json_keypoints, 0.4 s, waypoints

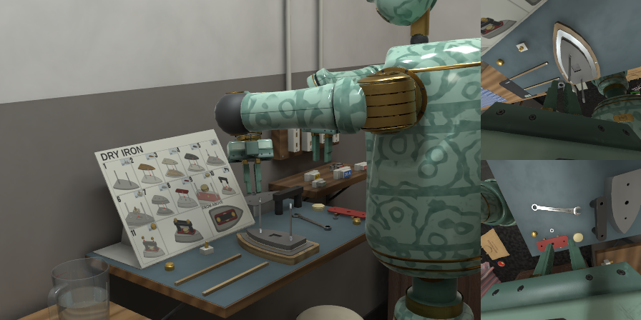R 377 -248 182, 0 1 -100, 98 -20 -1, 28. L 439 50 154, -25 31 -92, -78 -62 1, 13. Base. Camera -249 1285 525, 49 -84 -21, -87 -50 -3
{"right": {"points": [377.6, -249.8, 301.8, 353.4, -243.1, 182.0, 400.8, -252.9, 181.7]}, "left": {"points": [469.4, 12.8, 263.8, 426.3, 39.4, 153.7, 452.3, 60.0, 153.5]}, "base": [0.0, 0.0, 0.000]}

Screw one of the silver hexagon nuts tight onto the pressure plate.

{"right": {"points": [377.4, -249.9, 302.0, 353.2, -243.2, 182.1, 400.7, -253.0, 181.8]}, "left": {"points": [457.2, 5.1, 253.2, 416.2, 32.0, 142.7, 438.4, 49.7, 142.5]}, "base": [-0.1, 0.1, 0.000]}
